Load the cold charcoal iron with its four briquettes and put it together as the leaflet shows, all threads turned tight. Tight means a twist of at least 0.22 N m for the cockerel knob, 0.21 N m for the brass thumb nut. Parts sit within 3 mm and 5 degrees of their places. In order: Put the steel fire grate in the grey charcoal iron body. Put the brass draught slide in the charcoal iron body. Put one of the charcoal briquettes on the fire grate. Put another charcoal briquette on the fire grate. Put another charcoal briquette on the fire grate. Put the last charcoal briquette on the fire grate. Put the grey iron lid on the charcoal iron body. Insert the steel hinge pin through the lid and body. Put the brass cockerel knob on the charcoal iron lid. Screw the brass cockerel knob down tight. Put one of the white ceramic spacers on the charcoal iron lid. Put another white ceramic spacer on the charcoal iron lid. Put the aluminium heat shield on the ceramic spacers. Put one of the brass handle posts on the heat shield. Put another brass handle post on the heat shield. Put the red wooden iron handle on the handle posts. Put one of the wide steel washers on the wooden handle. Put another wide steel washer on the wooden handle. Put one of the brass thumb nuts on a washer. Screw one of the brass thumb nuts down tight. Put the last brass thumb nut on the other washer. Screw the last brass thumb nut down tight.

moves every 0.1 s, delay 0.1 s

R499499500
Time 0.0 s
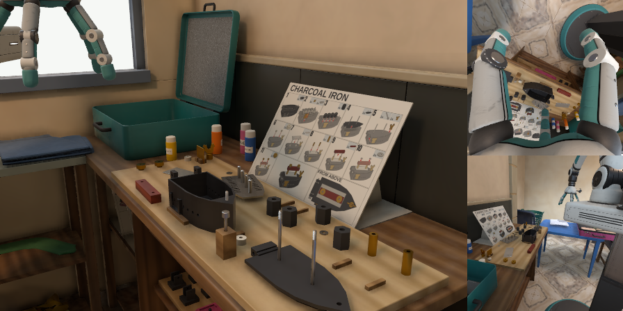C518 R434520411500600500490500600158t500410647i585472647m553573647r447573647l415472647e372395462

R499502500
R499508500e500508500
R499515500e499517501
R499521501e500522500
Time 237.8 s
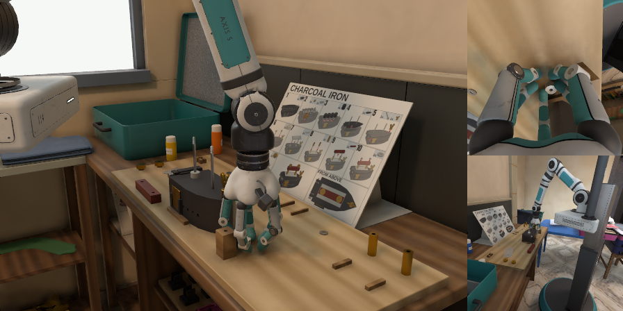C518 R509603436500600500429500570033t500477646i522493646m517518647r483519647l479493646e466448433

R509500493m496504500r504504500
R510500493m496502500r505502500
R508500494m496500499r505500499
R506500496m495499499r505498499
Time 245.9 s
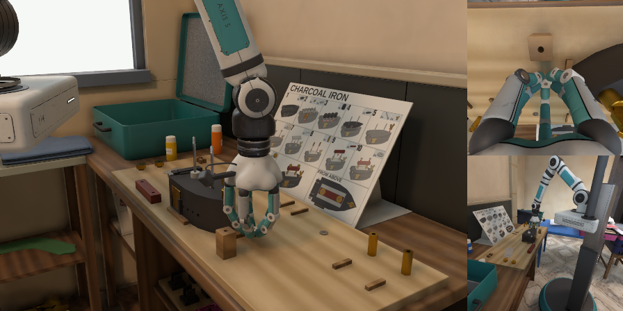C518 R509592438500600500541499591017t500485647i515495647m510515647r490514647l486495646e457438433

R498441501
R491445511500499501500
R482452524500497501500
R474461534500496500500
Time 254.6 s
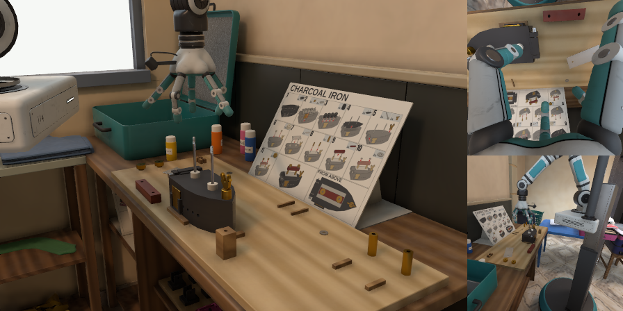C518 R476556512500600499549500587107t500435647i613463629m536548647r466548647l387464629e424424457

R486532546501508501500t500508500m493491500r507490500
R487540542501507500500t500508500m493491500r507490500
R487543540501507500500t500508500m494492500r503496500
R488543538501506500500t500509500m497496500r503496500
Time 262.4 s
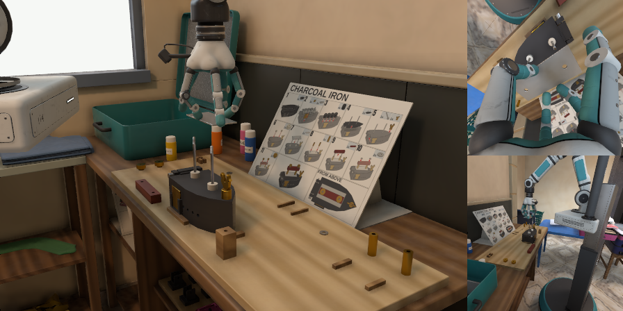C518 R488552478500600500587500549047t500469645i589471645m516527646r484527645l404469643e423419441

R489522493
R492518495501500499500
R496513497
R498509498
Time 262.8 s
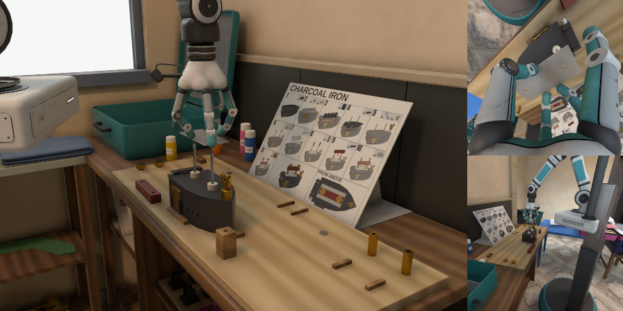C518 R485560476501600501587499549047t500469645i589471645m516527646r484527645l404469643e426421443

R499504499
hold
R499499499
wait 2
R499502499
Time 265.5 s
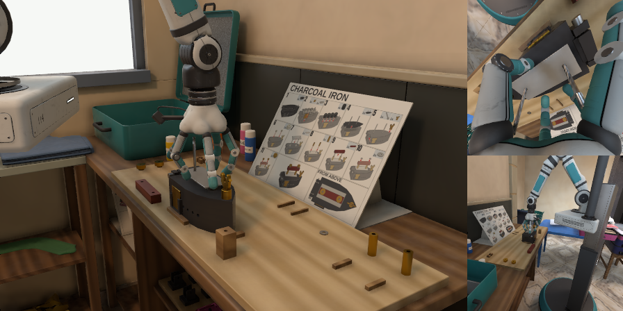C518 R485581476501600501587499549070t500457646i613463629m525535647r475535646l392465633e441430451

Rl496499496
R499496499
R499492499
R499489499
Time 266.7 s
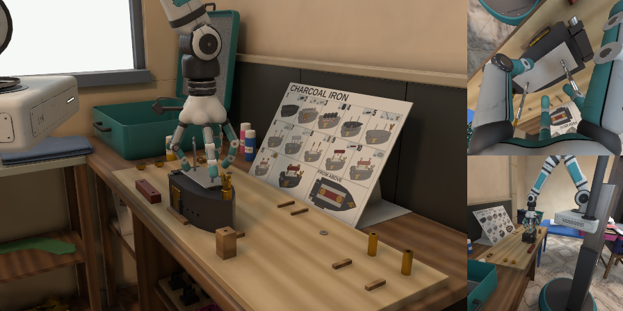C518 R485576476501600501587499549070t500457646i613463629m526535647r475535646l387464629e436426449

R499463499t500509500m494491500r505492500
R502451497t500510500m494491500r506491500
R518457487t500511500m494491500r507491500
R536472477t500511500m494491500r507491500
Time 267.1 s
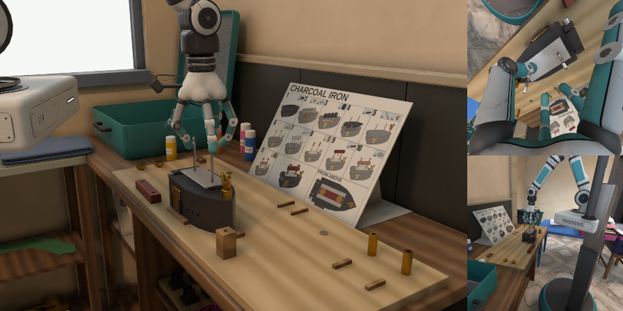C518 R486559475502600501587498549049t500468647i613463629m519526647r480527646l387464629e425420441

R548487470t500503499m498497499r502498499l501500501
R553498467499499501500t500511495i497501502m493491496r506492496l504501503
R554505466t500502500i499500500m499498500r501499500l500499500
R553509467t500501500m499499500r501499500l499500500
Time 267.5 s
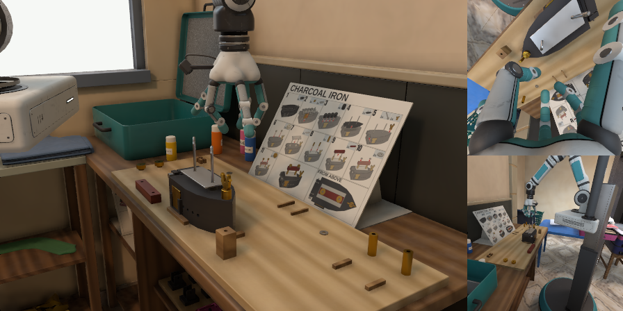C518 R508554462500600501587500549028t500479644i611464631m513517645r486519644l389464631e437425438

R551515468t500508496i498501502m495494496r505494497l503501503
R550521468t500499501i502500499m500501501r500500501l499500500
R549524468499499499500t500501500i501500500m499499500r500499500l500500499
R549524469t500506497i496501504m496494497r503495497l500500499
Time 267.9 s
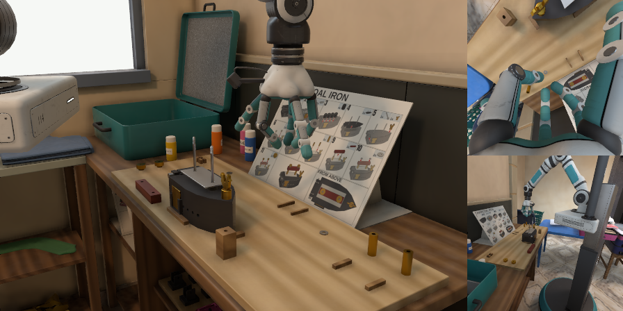C518 R531562448500600501587500550023t500481644i612464630m511516645r488517645l390464632e455436435

R549524469500499499500t500497501i500499500m501502501r499502501l497499497
R549525469t500494503i501499499m503504502l498499498
R547526471r497504503l495498495
R541526474m502503502l496499496
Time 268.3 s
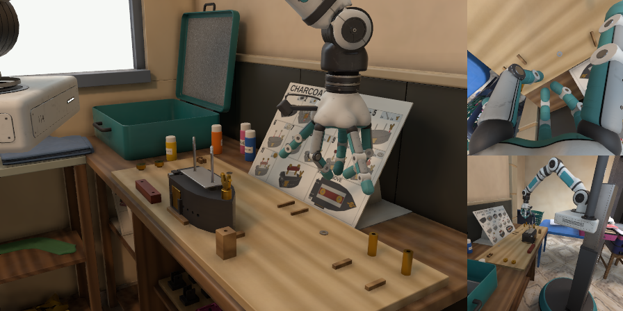C518 R553573435499600501586500551027t500478645i612463630m512517645r487518645l392465633e471454430

R528522482i501500499l497499498
R514517491
R505509497l496499496
hold
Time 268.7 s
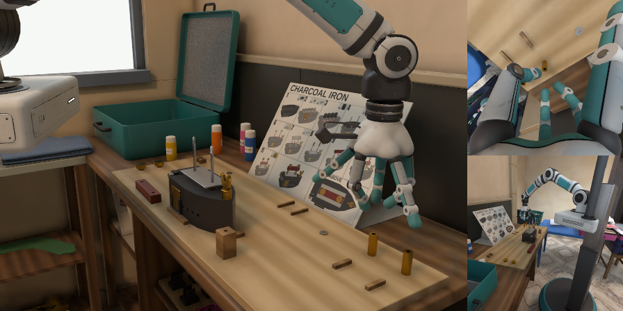C518 R563582428499600501586500551030t500477646i612464630m513519647r486519646l390464632e477465427

hold
hold
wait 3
R499499500
hold
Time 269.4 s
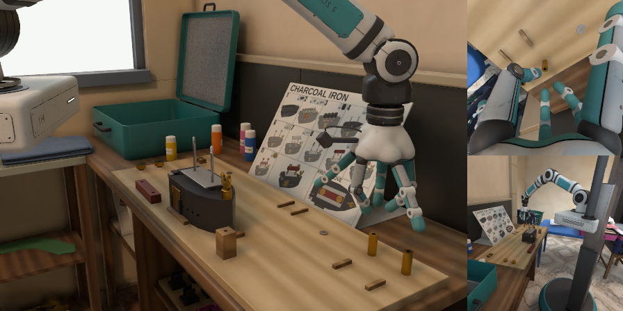C518 R564582429500600500586500551030t500477646i611464631m513519647r486519646l387463629e477464427

hold
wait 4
R499507499
R499516499
R499525499
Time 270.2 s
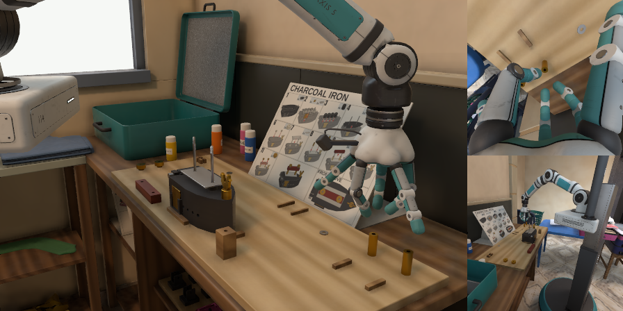C518 R564586429500600500586500551030t500477646i611464631m513519647r486519646l387463629e478467427

R499529499
R498529499
R499525500
R499519500
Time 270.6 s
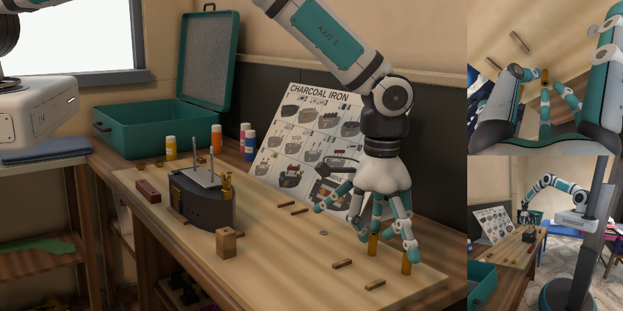C518 R564598428500600500586500551030t500477646i611464631m513519647r486519646l387463629e481475427

R499512499
R499505499
hold
hold
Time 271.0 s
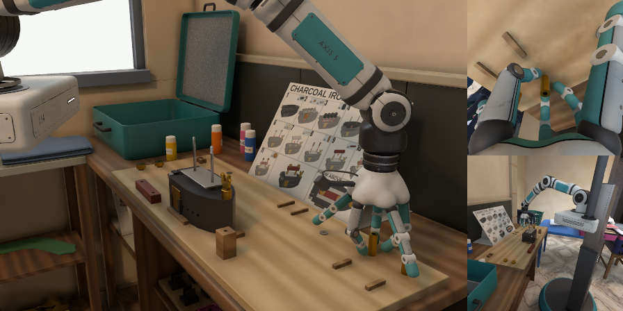C518 R563602428500600500586500551030t500477646i611464631m513519647r486519646l387463629e482477427

hold
Rt500503501m498497500r501498501
Rt500504501m497495500r502497501
Rt500505500m497495500r503496500
Rt500506499m497495499r504495499
Rt500506500m496495500r504495500
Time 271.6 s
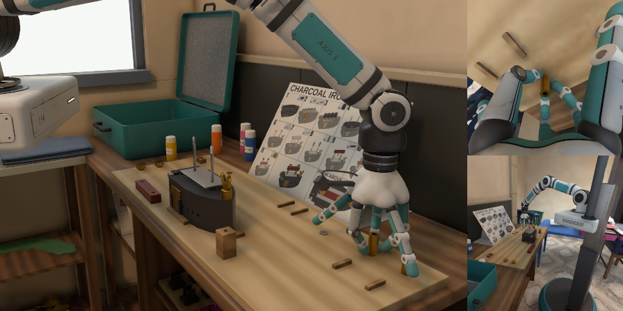C518 R563602428500600500586500551021t500482647i611464631m511514647r489516647l387463629e482477427

Rt500505500m497496500r503496500
Rt500505500m497496500r503496500
Rt500502499m499498499r501499499
Rt500505497i501500499m497496497r503496497l502500502
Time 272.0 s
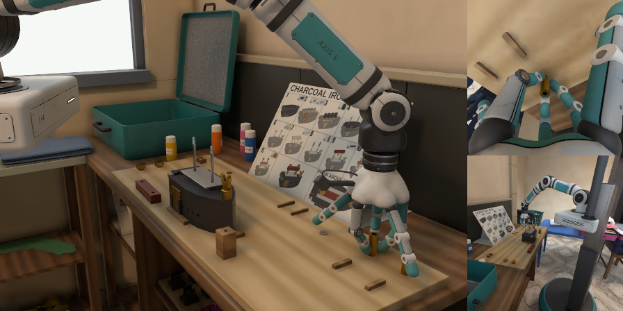C518 R563602428500600500586500551013t500486648i611464631m508511648r491512648l387463629e482477427

Rt500508495i498501502m495494495r504494496l505501504
Rt500510494i495502505m494492494r505493495l506502505
Ri493502506m495493496l506502505
Rt500509495i493502506m496493496l506502505
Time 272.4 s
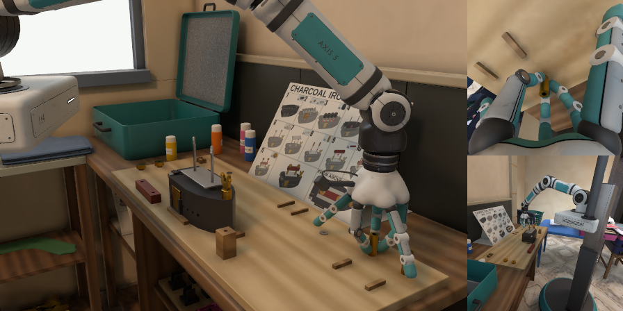C518 R563602428500600500586500551011t500487646i607465635m507511646r492512646l393465634e482477427

Ri494502504l506502505
Ri496501503r504493496l506502504
Ri496501502l506502504
Ri496502503l506502504
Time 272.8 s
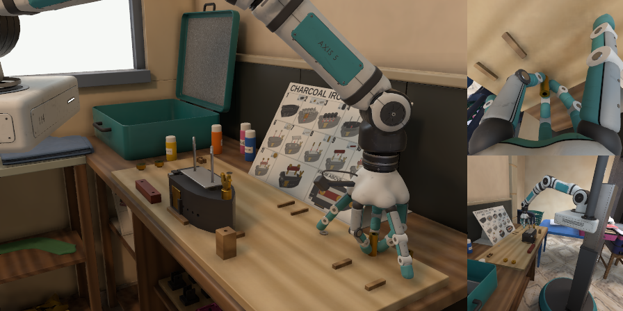C518 R563602428500600500586500551011t500487646i600467640m508510647r492512646l400467639e482477427

R499495499i497501502l507502504
R500486499i496501502l507502504
R500472500i498500501l505502503
R499456500i498501501m495494496l504502502
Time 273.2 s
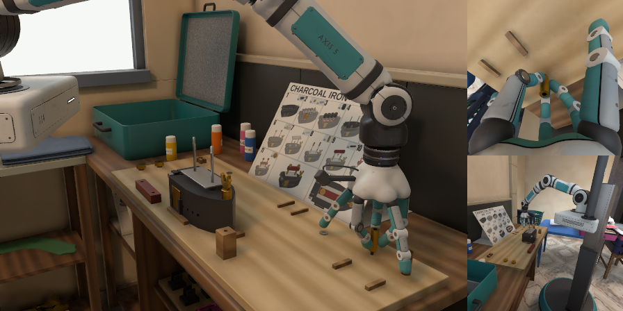C518 R564596428500600500586499551011t500487646i595469642m508510647r492512646l408470644e481473427

R491448504i498501501r503492496
R479450512
R466458521
R458467527i498501501l501500500
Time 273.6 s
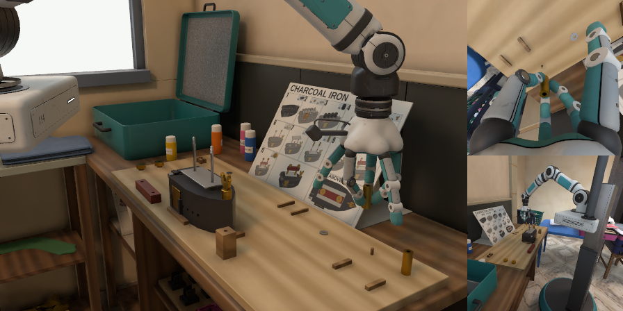C518 R555575434501600500586499551011t500487646i593470643m507511647r492512647l410471645e471454430

R453472531
R452475532
R452475531i498501501
R451475531
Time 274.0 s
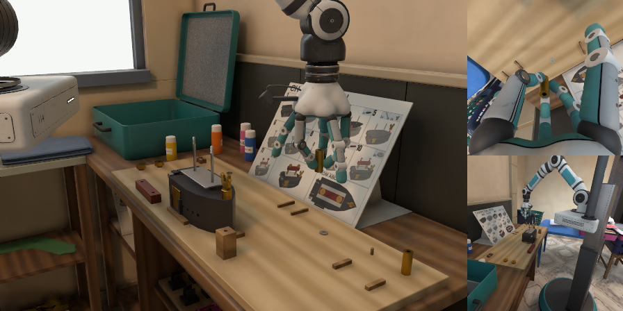C518 R535564448501600500586499551011t500487646i592470644m507511647r492512647l411471645e456437436

R450476531
R450479531
R450482532
R449486533
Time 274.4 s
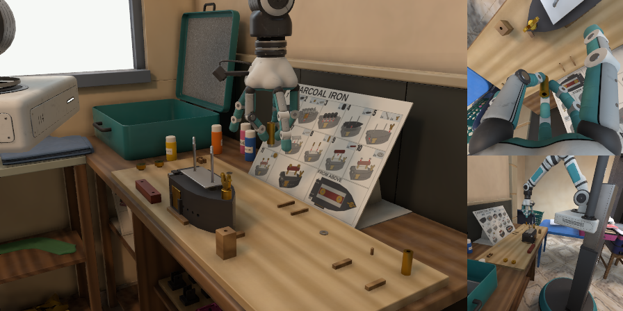C518 R513554462501600500586499551011t500487646i591471645m507511647r491512647l411471645e438425439

R448489534
R448490534
R450492532
R452494531
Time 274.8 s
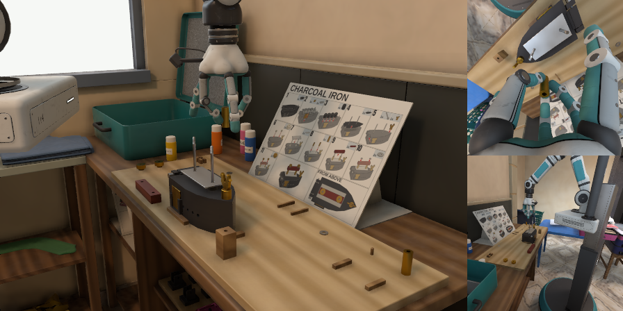C518 R493551475501600500586499551011t500487646i591471645m507511647r491512647l411471645e427420441

R460498525
R474504516
R488506508
R496503502
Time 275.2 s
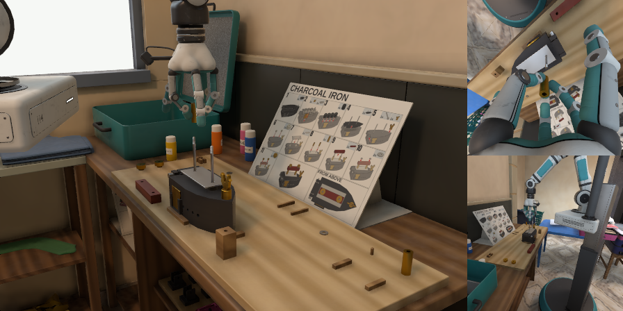C518 R479551485501600500586499551011t500487646i591471645m507511647r491512647l411471645e418418442

hold
hold
hold
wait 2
R499505500
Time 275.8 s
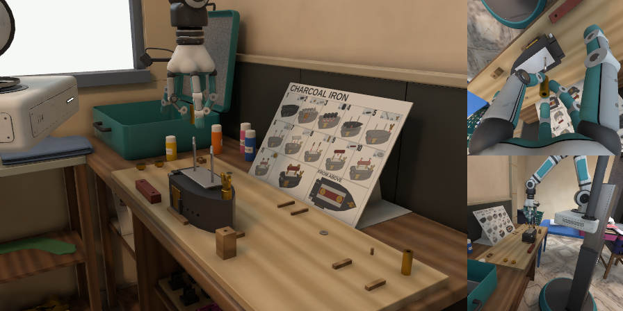C518 R478552485500600500586500551011t500487646i591471645m507511647r491512647l411471645e419418442

R499512500
R498515500
R498513500500500499500
R499511500
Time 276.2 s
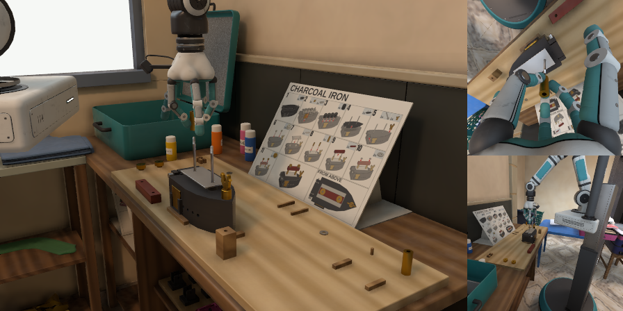C518 R478557486500600500586500551011t500487646i591471645m507511647r491512647l411471645e422420445

R499508499
R500504499500500500500
hold
R499499499
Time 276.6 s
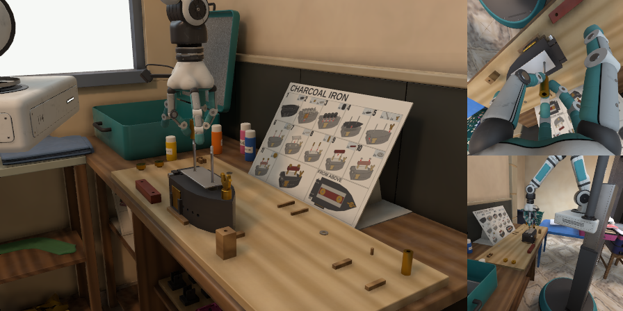C518 R478560486501600500586499551011t500487646i591471645m507511647r491512647l411471645e424421446

hold
hold
hold
hold
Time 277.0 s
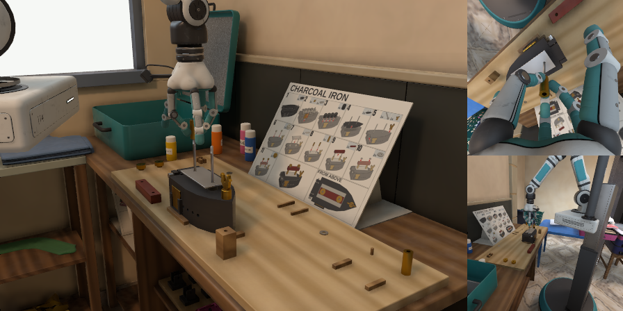C518 R478560486501600500586499551011t500487646i591471645m507511647r491512647l411471645e424421446

R499504499
R499511499
R500521499
R500528499
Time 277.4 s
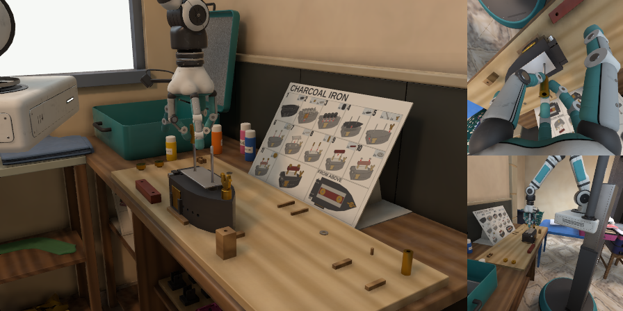C518 R478566486501600500586499551011t500487646i591471645m507510646r491512647l411471645e427422449

R499530499i498500500m497493496r505492495
R499527498
R499520498
R499512499
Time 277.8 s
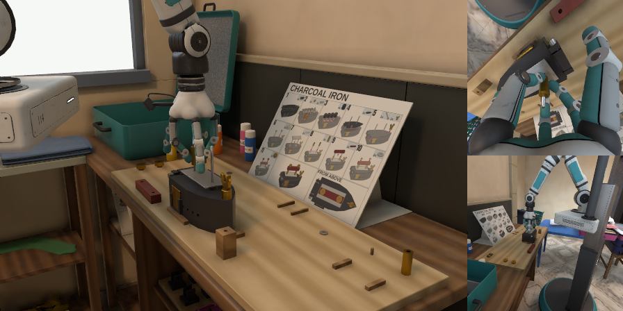C518 R478578486501600500586500551011t500487646i589471645m507510646r492512646l411471645e435428454

R499504499
hold
R499499499
hold
Rt500506497m497496498r503494497
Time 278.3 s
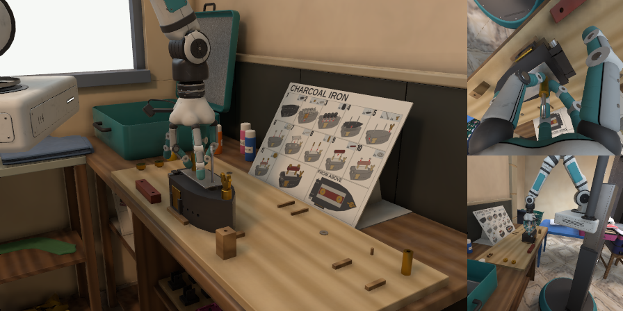C518 R478579486501600500586499551011t500487646i589471645m507510646r492512646l411471645e436428455

Rt500502499m499499499r501498499
Rt500499500m501500500r500501500
Rm501500500
Rm501501500r499501500
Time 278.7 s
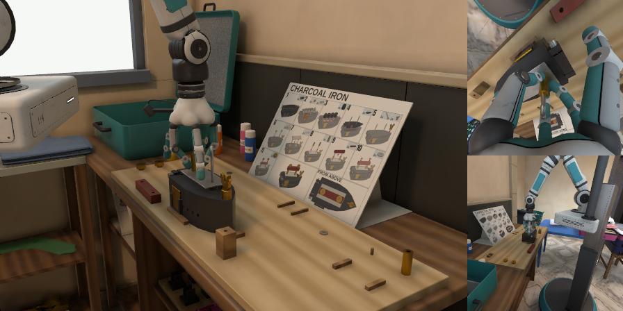C518 R478579486501600500586499551014t500485647i589471645m508511647r491513647l411471645e436428455

Rt500500499
Rt500497500i503499499m502503500r498502500l497499499
Rt500492500i510497495m504506500r496505500l490497495
Ri513496492m504507500r496505500l484495491
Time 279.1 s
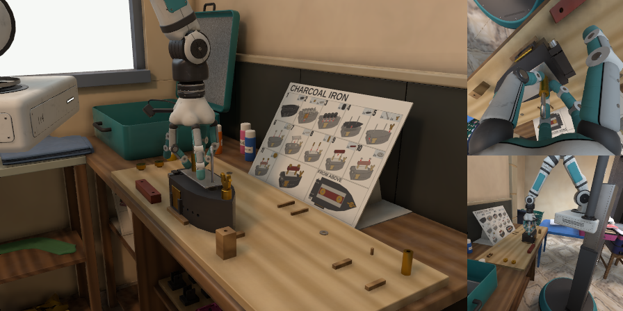C518 R478579486501600500586499551020t500482647i592470643m510513647r489515647l408470643e436428455

Ri513496492l485495490
Ri511496492m502503500l488496491
Ri508497494l492497493
Ri507498494l494498495
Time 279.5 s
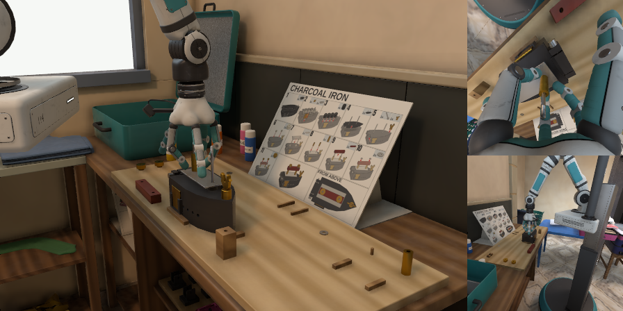C518 R478579486501600500586499551030t500477647i607465634m513518646r487519647l391465633e436428455

R499498499
Ri504499497
hold
hold
R499491499
